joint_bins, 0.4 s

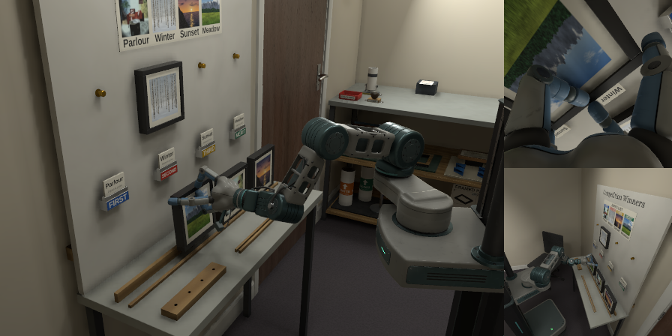R joints 71 -101 70 88 73 -32 62, 717 -129 203, 91 -40 -3, 3 -1 100, 5, tips 0 -11 129, 106 0 151, 0 13 129, -107 0 151. Torso joints 585. Camera 447 1151 809, 6 -92 -38, -100 -7 1

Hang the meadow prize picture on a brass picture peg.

130 127 71 158 113 137 98 1 128 128 128 126 128 129 128 128 127 128 128 128 128
